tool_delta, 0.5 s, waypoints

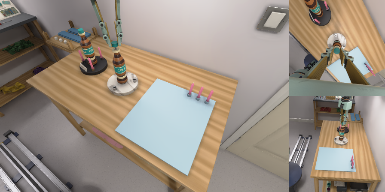R -141 295 569, 0 100 0, 98 0 22, 27. Camera 567, -2 76 64, 100 3 0

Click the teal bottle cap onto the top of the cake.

R499500515500501500474
